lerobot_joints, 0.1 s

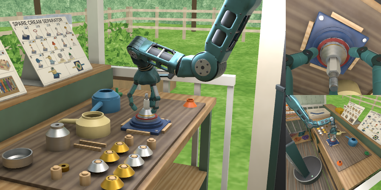R joints 42 17 89 -40 -97 -106, 334 -321 93, 0 0 -100, 56 83 1, 70, tips 0 -43 152, 37 22 153, -38 22 153. Torso joints 811. Base. Camera 546 991 491, -14 -96 -26, -99 15 0
{"j1.pos": 41.9, "j2.pos": 16.7, "j3.pos": 88.6, "j4.pos": -39.5, "j5.pos": -96.7, "j6.pos": -105.7, "grip.pos": 47, "thumb_x.pos": 0.0, "thumb_y.pos": -42.8, "thumb_z.pos": 152.3, "index_x.pos": 37.4, "index_y.pos": 21.6, "index_z.pos": 152.5, "middle_x.pos": -37.7, "middle_y.pos": 21.7, "middle_z.pos": 152.6, "t1.pos": 811.3, "forward.pos": 0.0, "left.pos": 0.0, "turn_left.pos": 0.0}

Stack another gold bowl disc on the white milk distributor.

{"j1.pos": 41.5, "j2.pos": 18.3, "j3.pos": 96.5, "j4.pos": -40.9, "j5.pos": -104.3, "j6.pos": -112.0, "grip.pos": 48, "thumb_x.pos": 0.0, "thumb_y.pos": -43.0, "thumb_z.pos": 152.3, "index_x.pos": 38.1, "index_y.pos": 22.1, "index_z.pos": 152.6, "middle_x.pos": -38.0, "middle_y.pos": 22.0, "middle_z.pos": 152.6, "t1.pos": 811.3, "forward.pos": 0.0, "left.pos": 0.0, "turn_left.pos": 0.0}
